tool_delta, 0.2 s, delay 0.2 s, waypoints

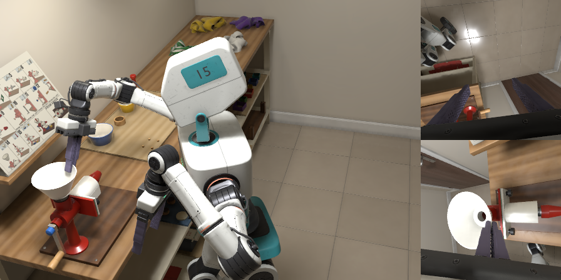R -527 943 1259, -27 88 -39, 49 47 73, 3. L -239 944 934, -30 95 -5, -31 -15 -94, 102. Base. Camera 1264, -4 56 82, 100 7 0

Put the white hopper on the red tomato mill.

R500503505500500500497 L500499500 B500500500
